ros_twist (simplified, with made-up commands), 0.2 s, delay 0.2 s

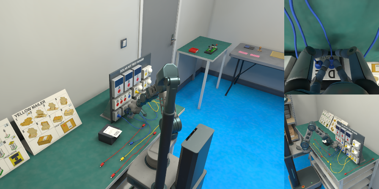R 522 -282 65, 60 2 -80, 55 72 43, 28, tips 0 -29 157, 28 0 158, 0 18 158, -18 0 158. Base. Camera -444 914 1214, 49 -69 -53, -80 -60 4

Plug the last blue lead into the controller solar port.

twist: {linear: {x: 0.007, y: -0.001, z: 0.009}, angular: {x: -0.02, y: -0.21, z: -0.01}}
gripper: {position: 0.013}
thumb: {thumb_x: 0.000, thumb_y: 0.000, thumb_z: 0.000}
index: {index_x: 0.000, index_y: 0.000, index_z: 0.000}
middle: {middle_x: 0.000, middle_y: 0.047, middle_z: 0.034}
ring: {ring_x: -0.039, ring_y: 0.000, ring_z: 0.026}
cmd_vel: {linear: {x: 0.000, y: 0.000}, angular: {z: 0.00}}
